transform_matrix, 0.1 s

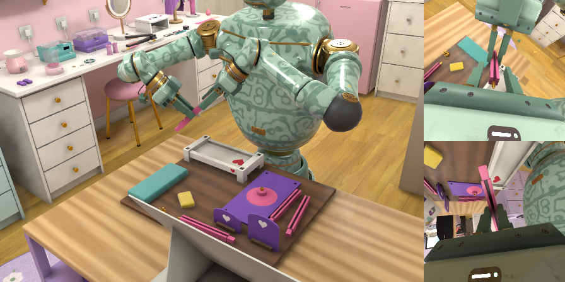R 427 -56 985, -34 62 -71, -87 -49 0, 15. L 406 -17 1023, 34 -62 -71, -87 -50 1, 44. Base. Camera 1234 685 1501, -67 -56 -49, -61 79 -5
right matrix: 0.347 -0.873 -0.344 0.427 -0.618 -0.489 0.616 -0.056 -0.706 -0.002 -0.708 0.985; gripper: 0.015
left matrix: 0.358 -0.869 0.343 0.406 -0.610 -0.496 -0.619 -0.017 0.707 0.012 -0.707 1.023; gripper: 0.044
base: 0.000 0.000 0.000

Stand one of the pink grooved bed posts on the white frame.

right matrix: 0.347 -0.873 -0.344 0.427 -0.618 -0.488 0.616 -0.056 -0.706 -0.001 -0.708 0.985; gripper: 0.000
left matrix: 0.357 -0.869 0.343 0.405 -0.610 -0.495 -0.619 -0.017 0.707 0.012 -0.707 1.023; gripper: 0.004
